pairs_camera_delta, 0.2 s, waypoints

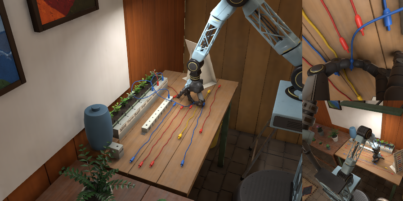R 274 17 1804, 5 84 54, -60 -41 69, 5, tips 0 -17 157, 30 118 163, 0 10 159, -30 115 165. Base. Camera 1750, -3 -86 -51

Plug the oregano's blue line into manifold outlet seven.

position x=+1 y=+3 z=+1 rotation rx=-0.4 ry=+0.2 rz=-0.4 grip=-5 thumb thumb_x=+0 thumb_y=+13 thumb_z=-7 index index_x=+0 index_y=-7 index_z=+6 middle middle_x=+0 middle_y=-20 middle_z=-12 ring ring_x=+0 ring_y=-8 ring_z=+5 | base forward=+0 left=+0 turn_left=+0.0
